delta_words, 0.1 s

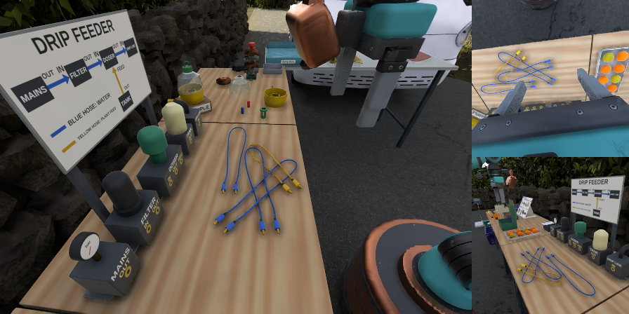R 169 144 297, -1 100 0, 0 0 -100, 93. Camera 1308, -2 64 77, 100 4 0

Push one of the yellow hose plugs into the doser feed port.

R left 4 down 15 away 13 ccw 6 tipleft 2 close 29
